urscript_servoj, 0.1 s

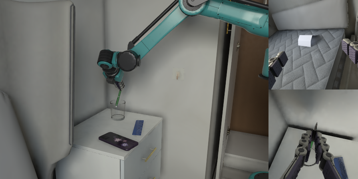R joints 78 74 133 -50 90 -80, -24 -884 173, -75 -15 -64, -8 99 -14, 8. L joints -17 24 164 64 42 101, 492 -123 396, 53 -79 -29, -84 -52 -14, 116. Torso joints 7. Camera 1027 -312 468, -88 -41 -25, -43 90 1
servoj([1.3691, 1.2876, 2.3201, -0.8734, 1.5711, -1.3883]) # right
rq_move(237) # right
servoj([-0.2893, 0.4271, 2.8579, 1.1245, 0.7396, 1.7645]) # left
rq_move(0) # left
set_torso([0.007])

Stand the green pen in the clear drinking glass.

servoj([1.3668, 1.3667, 2.3479, -0.8704, 1.5726, -1.3864]) # right
rq_move(242) # right
servoj([-0.2890, 0.4276, 2.8588, 1.1254, 0.7393, 1.7637]) # left
